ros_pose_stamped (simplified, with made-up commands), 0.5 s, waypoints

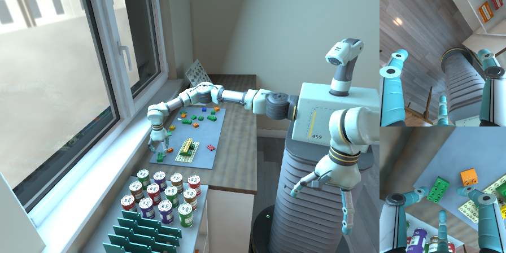R 200 -782 61, 0 0 -100, -42 91 0, 63, tips 0 -40 147, 34 20 147, -34 20 147. L 511 -15 320, 0 0 -100, 0 -100 0, 142, tips 0 82 147, 71 -41 147, -71 -41 147. Base. Camera 1050 -119 841, -75 -42 -51, -45 89 -7
right_pose: {position: {x: 0.1999, y: -0.7816, z: 0.0607}, orientation: {x: 0.216, y: -0.977, z: 0.001, w: 0.002}}
right_gripper: {position: 0.0634}
right_thumb: {thumb_x: 0.0000, thumb_y: -0.0400, thumb_z: 0.1469}
right_index: {index_x: 0.0341, index_y: 0.0202, index_z: 0.1467}
right_middle: {middle_x: -0.0343, middle_y: 0.0196, middle_z: 0.1467}
left_pose: {position: {x: 0.5107, y: -0.0153, z: 0.3196}, orientation: {x: -1.000, y: 0.000, z: 0.001, w: 0.001}}
left_gripper: {position: 0.1421}
left_thumb: {thumb_x: 0.0000, thumb_y: 0.0820, thumb_z: 0.1466}
left_index: {index_x: 0.0711, index_y: -0.0410, index_z: 0.1465}
left_middle: {middle_x: -0.0711, middle_y: -0.0411, middle_z: 0.1465}
base: {forward: 0.0000, left: 0.0000, turn_left: 0.000}

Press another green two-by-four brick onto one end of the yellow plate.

right_pose: {position: {x: 0.2011, y: -0.7863, z: 0.0303}, orientation: {x: 0.220, y: -0.976, z: 0.000, w: 0.002}}
right_gripper: {position: 0.0639}
right_thumb: {thumb_x: 0.0000, thumb_y: -0.0402, thumb_z: 0.1469}
right_index: {index_x: 0.0343, index_y: 0.0204, index_z: 0.1467}
right_middle: {middle_x: -0.0346, middle_y: 0.0196, middle_z: 0.1467}
left_pose: {position: {x: 0.5108, y: -0.0154, z: 0.3196}, orientation: {x: -1.000, y: 0.000, z: 0.001, w: 0.002}}
